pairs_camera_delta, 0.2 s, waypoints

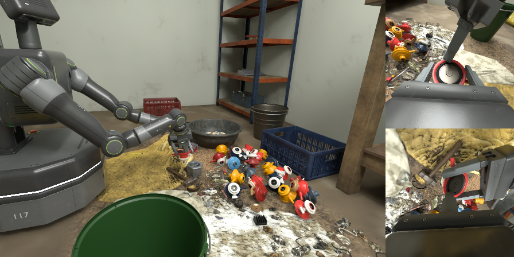R -32 107 1082, 18 75 64, -13 -63 77, 0. L -45 122 1106, 34 66 -67, -92 7 -39, 76. Camera 625, 1 -95 -31

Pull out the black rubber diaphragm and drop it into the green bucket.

R: position x=+0 y=+6 z=+1 rotation rx=-0.1 ry=+0.1 rz=+0.0 | L: position x=+0 y=+0 z=+0 rotation rx=-0.1 ry=+0.0 rz=+0.0 grip=-10
